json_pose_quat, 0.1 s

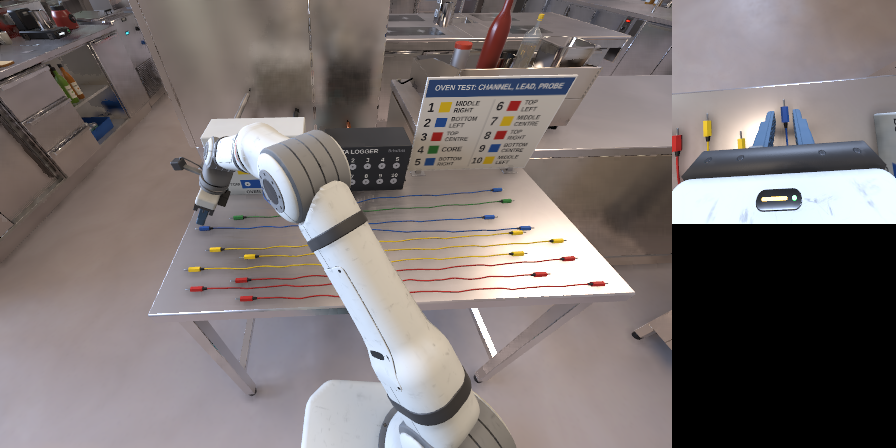R 535 557 55, -6 50 -86, 99 11 0, 24. Base. Head 3 46. Camera 5 155 591, 70 4 -72, 5 -100 0
{"arm": {"position": [0.535, 0.557, 0.055], "rotation": [0.195, -0.645, -0.718, -0.174], "gripper": 0.024}, "base": [0.000, 0.000, 0.000], "head": [0.054, 0.798]}

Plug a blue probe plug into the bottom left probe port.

{"arm": {"position": [0.535, 0.559, 0.048]}}
